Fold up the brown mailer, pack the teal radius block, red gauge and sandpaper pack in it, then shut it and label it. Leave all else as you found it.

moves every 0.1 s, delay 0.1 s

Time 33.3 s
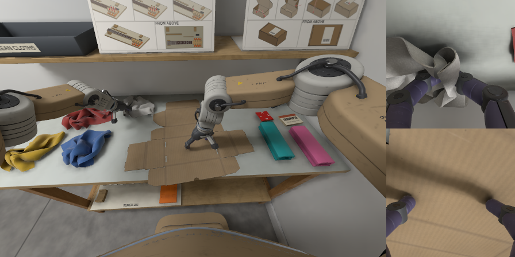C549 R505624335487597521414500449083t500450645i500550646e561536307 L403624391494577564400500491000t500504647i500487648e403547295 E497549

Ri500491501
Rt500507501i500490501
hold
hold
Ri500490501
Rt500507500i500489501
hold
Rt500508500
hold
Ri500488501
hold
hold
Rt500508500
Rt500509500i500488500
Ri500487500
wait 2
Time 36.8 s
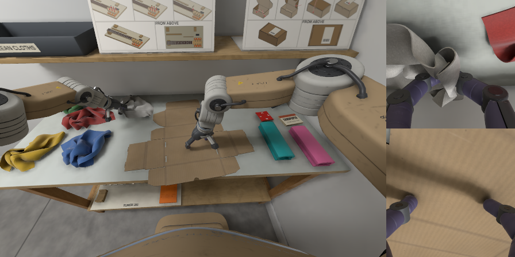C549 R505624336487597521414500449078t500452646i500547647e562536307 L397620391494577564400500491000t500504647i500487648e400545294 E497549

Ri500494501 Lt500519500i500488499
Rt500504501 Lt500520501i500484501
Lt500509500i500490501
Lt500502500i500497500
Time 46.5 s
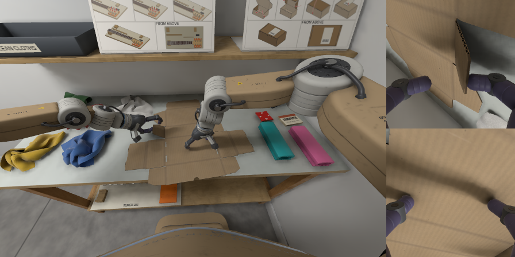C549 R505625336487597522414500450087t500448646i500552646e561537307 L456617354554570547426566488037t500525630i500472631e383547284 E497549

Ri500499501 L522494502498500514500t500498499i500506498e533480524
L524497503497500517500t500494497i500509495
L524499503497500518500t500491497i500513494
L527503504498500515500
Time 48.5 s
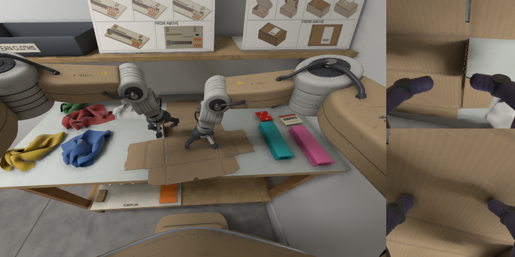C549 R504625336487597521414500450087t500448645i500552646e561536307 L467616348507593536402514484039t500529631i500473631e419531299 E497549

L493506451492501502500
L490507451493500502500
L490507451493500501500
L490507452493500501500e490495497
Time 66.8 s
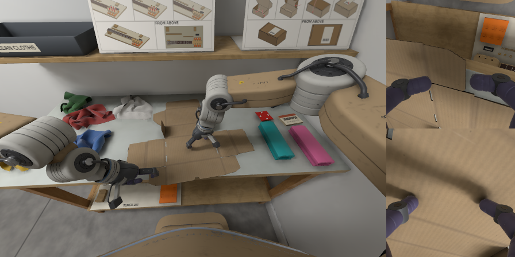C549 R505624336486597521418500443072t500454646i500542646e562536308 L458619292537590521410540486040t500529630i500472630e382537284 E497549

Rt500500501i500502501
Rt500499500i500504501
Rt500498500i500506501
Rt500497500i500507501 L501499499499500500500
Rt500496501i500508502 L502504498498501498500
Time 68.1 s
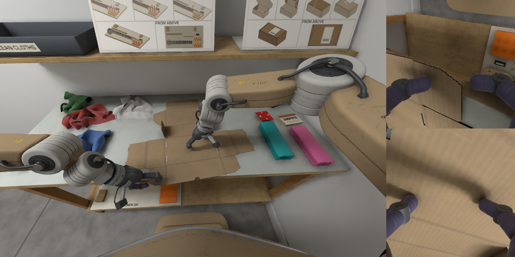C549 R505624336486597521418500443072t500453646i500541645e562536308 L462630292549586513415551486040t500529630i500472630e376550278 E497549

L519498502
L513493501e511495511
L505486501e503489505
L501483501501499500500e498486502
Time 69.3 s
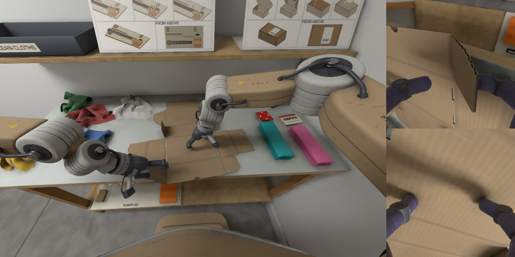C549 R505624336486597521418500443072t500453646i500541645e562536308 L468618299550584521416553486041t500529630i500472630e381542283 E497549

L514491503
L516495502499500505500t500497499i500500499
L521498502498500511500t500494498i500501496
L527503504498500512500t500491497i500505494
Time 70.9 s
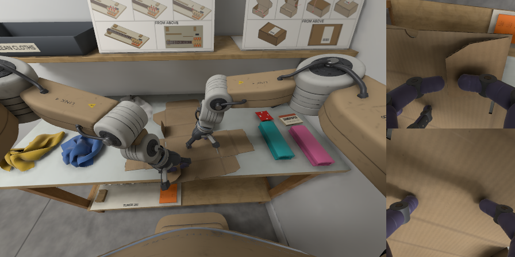C549 R505624336486597521418500443075t500452646i500543646e562536307 L484620302528594519406531484015t500517631i500485630e417532299 E497549

R535484482497510500500t500520493i500481499e533487500 L477492494497500515500t500510500
R547486478496513500500t500521493i500474496 L486496496498500512500t500505499
R549489476496514500500t500498497i500497489 L494498498t500499499
R548497473495515500500t500499493i500502485
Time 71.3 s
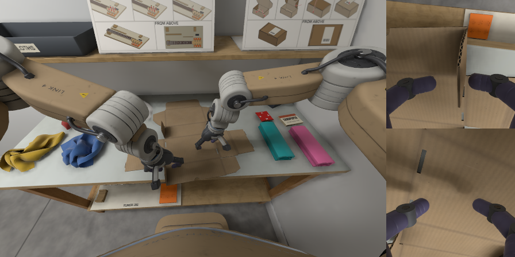C549 R516620329488598518412498453042t500471639i500530645e573532307 L475617301511598516402514484035t500527631i500476630e421525298 E497549

R544505469495516499500t500499492i500504488 L499499500
R543511466495517499500i500503494 L498499511501503501500
R541512467496516499500t500502497i500499498e532504490 L496499526501507503500e497501499
R528508477497511500500t500501504i500493498e521499492 L495499535502509504500e499498499
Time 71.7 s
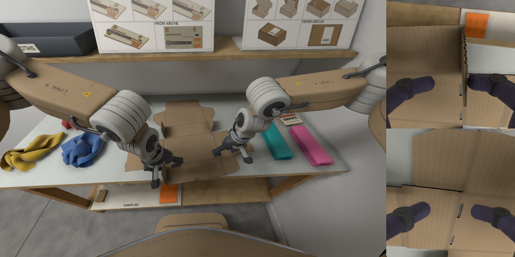C549 R535621317491598515404495474042t500471631i500530631e590534304 L474617302509598516402512485034t500526630i500475630e421525298 E497549

Rt500491508i500498500 L495499537502509504500t500503499i500497500
Rt500498502 L505499535504512503500t500509504i500485511
Rt500504494i500501500 L518501531505516503500t500515512i500478516
R500499498t500511491i500495497 L525502529506519504500t500518515
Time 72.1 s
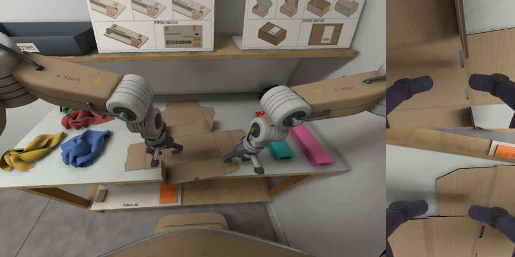C549 R542623312492599513402495483044t500466636i500527630e596533302 L474617317507598517400507500042t500529631i500471633e422524298 E497549

Rt500499497i500500501 L526503526506518503500i500490506
Rt500498500i500502501 L521511521504513502500
L515520514503507501500t500503501
L509523508502503500500t500501499
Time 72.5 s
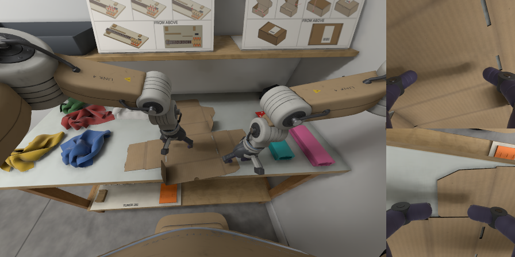C549 R542623311492599513402495483039t500471630i500526630e595533302 L484619329507597522403501524079t500547646i500452647e433526299 E497549

L504518503t500505500i500496500
L501511500
R499499500 Lt500504501
Lt500505500i500494501
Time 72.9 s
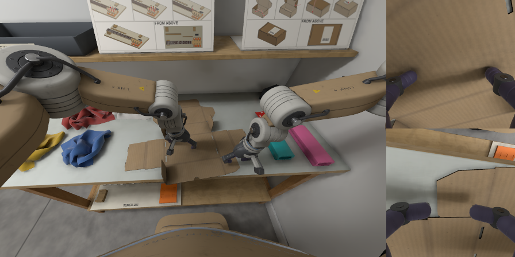C549 R542623312492599513402495483040t500471630i500528630e595533303 L487624332507597523404501527081t500550646i500452646e437531300 E497549

Li500493501
Lt500505500i500492501
Li500491501
Lt500506500i500490501
Li500489501
Lt500507501i500488501
Li500487501
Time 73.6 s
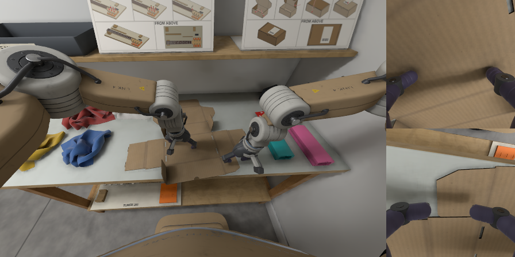C549 R542623312492599513402495483040t500471630i500528630e595533303 L487624333507597523404501527081t500550646i500453646e437531300 E497549

Lt500508501i500486501
Lt500508500i500486500
Li500486500
Li500485500
Lt500507499
Lt500507499i500485499
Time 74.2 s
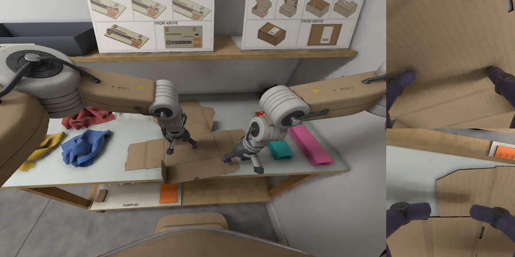C549 R542623312492599513402495483040t500471630i500528630e595533303 L487624333508597523404501527087t500553646i500449647e437531300 E497549

hold
hold
Lt500502500
Lt500495501i500503501
Lt500490501i500511501
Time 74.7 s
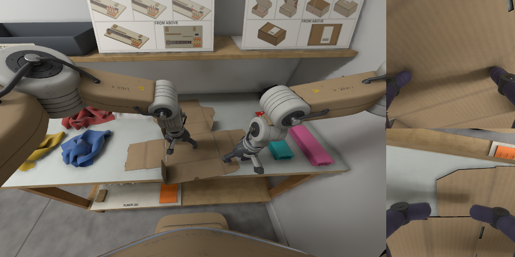C549 R542623312492599513402495483040t500471630i500528630e595533302 L487624333508597524404501527094t500555645i500445647e437531300 E497549

R500505499 Lt500486501i500518501
R499513499 Lt500485501i500520501
R499515500 Li500518501
R499511500 Lt500486501i500517501
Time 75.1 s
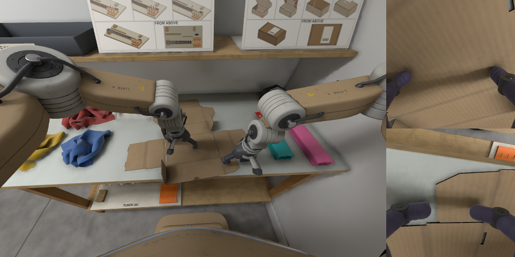C549 R542627312492599513402495483040t500471630i500528630e595535303 L487624333507597524404501527093t500554646i500445646e437531300 E497549

R494506498 Lt500487501i500515501
R489502497 Lt500488501i500514501
R489499497499500506500i500501502 Lt500489500i500513501
R494497498497500514500i500502502 Lt500490500i500512501
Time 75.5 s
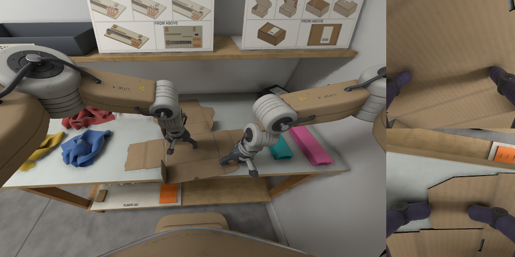C549 R540629312492599513402495483040t500470629i500526629e593538304 L487624333507597524404501527092t500554646i500446646e437531300 E497549

R498496498496500519500t500503501 Li500511501
R499495499497500520500t500505501 Lt500492501
R498495499497500521500t500505501 Lt500493501i500509501
R498495499497500521500t500506501 Lt500494501i500507501
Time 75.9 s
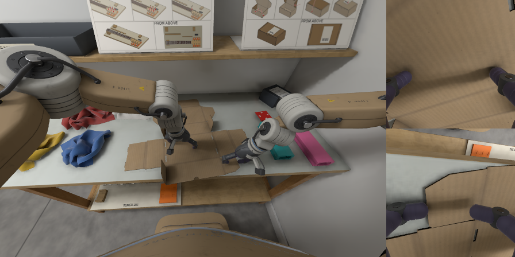C549 R539627312469595509406471484043t500468630i500528631e608541296 L486625333507597524404501527092t500554645i500446646e436531300 E497549

R498496499497500520500t500507500 Lt500494501i500506501
R497498499497500518500t500508500 Lt500495501i500505502
R497498499497499517500t500508499 Li500504502
R497498499497499516500 Lt500496501
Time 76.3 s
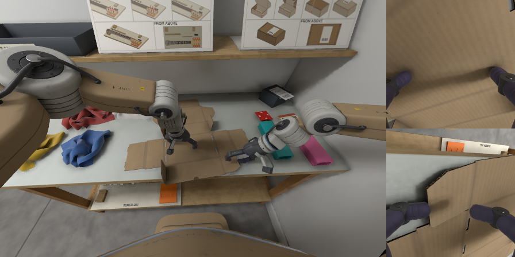C549 R540624312448586506415450486040t500471630i500528631e620545286 L486625333507597524404501527092t500555645i500446646e436531300 E497549

R495494498498499515500 Lt500495501i500505501
R493489498498500514500 Lt500494501i500506501
R490485497499500510500e507498491
R488483497 Lt500494501
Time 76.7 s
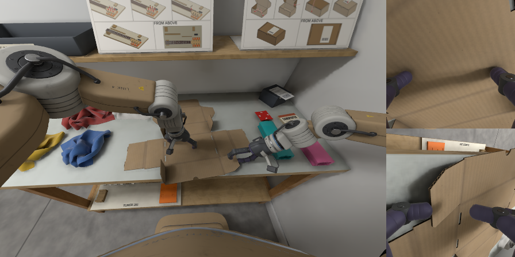C549 R539620312435576503425435488039t500473630i500528631e625547279 L486624333507597524404500527092t500555645i500446645e436531300 E497549

R484485497500499501500t500503501 Lt500495501i500504502
R481489496500499498500t500500502i500496500 Li500503502
R480492496501500492500t500499500i500493500 Lt500496501
R478494495502500487500t500501499i500495498 Lt500495501i500505502
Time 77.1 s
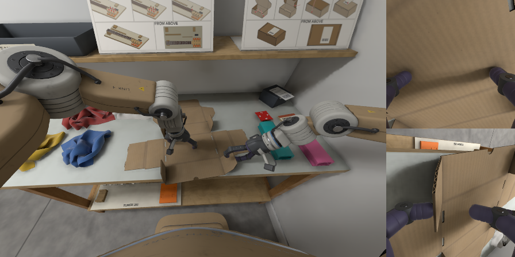C549 R534616311436577503424436487035t500474631i500526631e624545281 L486625333507597524404500527092t500554646i500445646e437531300 E497549

R477496495503500484500t500506497i500492496 Lt500494501i500506502
R476498495503500483500t500509496i500489494 Li500507502
R473502495503500485500
R470507495502500489500t500508498i500491497 Lt500493501i500508501
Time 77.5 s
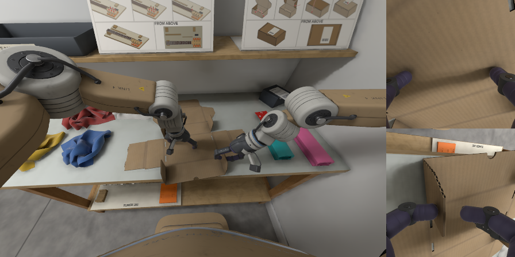C549 R525615309454589506412455485019t500480627i500516626e611540294 L486625333507597524404501527092t500555646i500446646e437531300 E497549

R471515494501500494500t500504500i500497501e455500521
R474520494t500502502i500501503e467509514 Le504505501
R481521496500500499500
R488517498t500498503i500505504 Lt500494501i500506502
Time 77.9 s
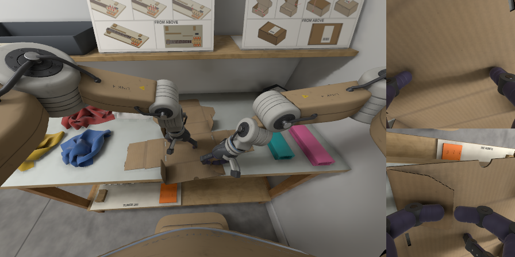C549 R514622307461592507409462485010t500485627i500512627e593539304 L487624333507597524404500527092t500555646i500446645e437530300 E497549

R494510498t500498503
R498503498t500498503 Lt500495501i500505502
R504493499501500498500i500501501
R511482501501500496500
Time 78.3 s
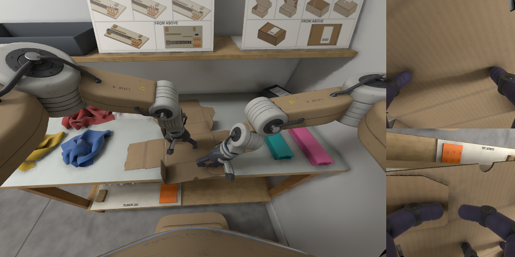C549 R512625307462592507408464485015t500484630i500516630e589543305 L487624333507597524404501527092t500555646i500446646e437530300 E497549

R518477503501500492500t500499501 Li500506501
R524479503502500489500t500496501i500503500 Lt500494500
R524486503502500487500t500488500i500509500
R522493503502500485500t500491499 Lt500494501
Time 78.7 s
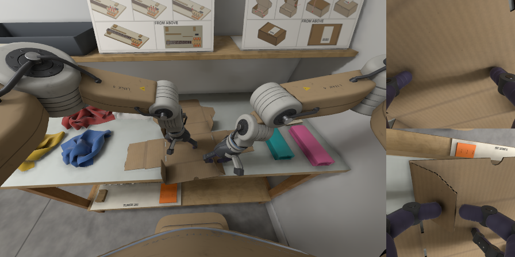C549 R521617308473596510404475484020t500481632i500517630e590534305 L487624333507597524404501527092t500555645i500446645e437530300 E497549

R517501499502500487500t500496499 Li500505502
R512507493501500491500 Lt500495501i500504501
R509511490501500495500t500501499 Lt500496501
R508512490501500496500 Lt500495501
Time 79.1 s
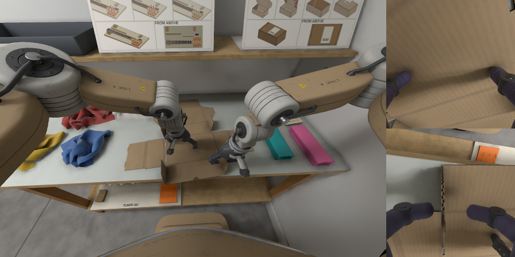C549 R528619307488599512402490483034t500474631i500525630e585530305 L487624333507597524404500527092t500554645i500446645e438530300 E497549

R506508492
Lt500496501
Li500503502
Rt500504500i500497500
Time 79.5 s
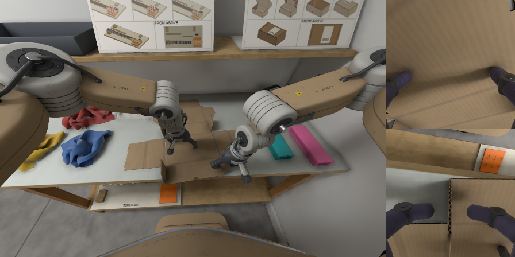C549 R530622305491599513402493483034t500474630i500525630e583532306 L487624333507597524404500527092t500555645i500446645e438530300 E497549

Rt500505500i500495500 Lt500497501i500502502
Ri500495500 Lt500496501i500503502
Rt500503500i500495500 Lt500495501i500505502
Ri500495500 Lt500494501i500506502
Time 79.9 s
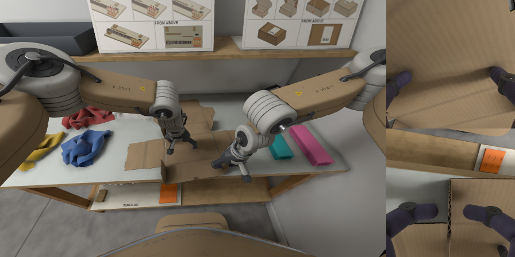C549 R530622305491599513402493483025t500479630i500520630e584532306 L487624333507597524404501527092t500555646i500446646e438530300 E497549

Rt500502500i500495500 Li500507501
Rt500503500i500495500 Lt500493501
Rt500503500i500495500 Li500508501
Rt500504500i500495500 Li500507502
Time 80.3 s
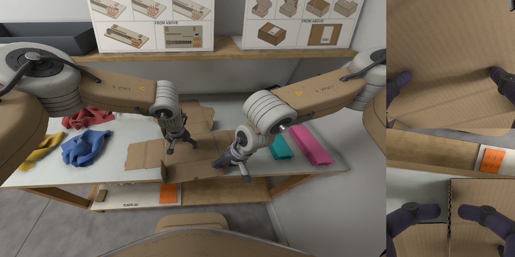C549 R530622305491599513402493483016t500482630i500515630e583532306 L487624333507597524404500527092t500555646i500446646e437530300 E497549

Rt500504500i500495500 Lt500494501
Rt500504500i500495500 Li500506502
Rt500504500i500495500 Li500506501
Rt500504500i500495500
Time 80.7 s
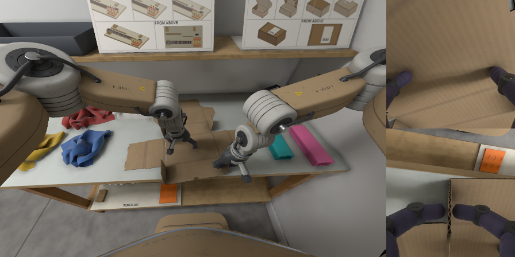C549 R530622305491599513402493483005t500487630i500509631e584532306 L487624333507597524404501527092t500555646i500446646e437530300 E497549

Rt500504500i500496500
Rt500501500i500499500
Rt500502498i500495497
Rt500505496i500490493 Lt500495501i500505502
Rt500508494i500486490
